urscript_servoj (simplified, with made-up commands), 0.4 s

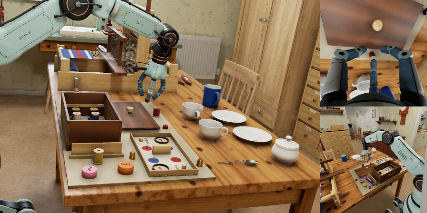R joints 2 35 64 12 75 -67, 582 29 103, -8 20 -98, 48 87 14, 38, tips 0 -27 147, 24 13 146, -23 14 146. Torso joints 114. Base. Camera -51 -1200 524, 47 83 -31, 88 -45 12
servoj([0.0353, 0.6080, 1.1115, 0.2129, 1.3049, -1.1769])
rq_move(186)
set_thumb([0.000, -0.027, 0.147])
set_index([0.024, 0.013, 0.146])
set_middle([-0.023, 0.014, 0.146])
set_torso([0.114])
set_base([0.000, 0.000, 0.0000])

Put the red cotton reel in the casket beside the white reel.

servoj([0.0246, 0.8438, 0.7292, 0.2222, 1.4680, -1.0282])
rq_move(187)
set_index([0.023, 0.014, 0.147])
set_middle([-0.023, 0.014, 0.147])
